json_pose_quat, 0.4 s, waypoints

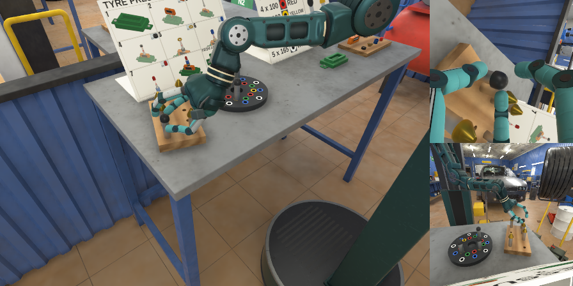R 334 478 89, 54 61 -58, 74 -2 67, 38, tips 0 -28 153, 23 13 152, -24 14 152. Base. Camera -159 685 464, 61 -43 -66, -58 -81 -1
{"arm": {"position": [0.334, 0.478, 0.089], "rotation": [0.026, 0.548, 0.699, 0.460], "gripper": 0.038, "thumb": [0.000, -0.028, 0.153], "index": [0.023, 0.013, 0.152], "middle": [-0.024, 0.014, 0.152]}, "base": [0.000, 0.000, 0.000]}

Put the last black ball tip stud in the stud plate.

{"arm": {"position": [0.335, 0.478, 0.088], "rotation": [0.026, 0.548, 0.699, 0.459], "gripper": 0.031, "thumb": [0.000, -0.023, 0.153], "index": [0.020, 0.011, 0.152], "middle": [-0.020, 0.012, 0.152]}}
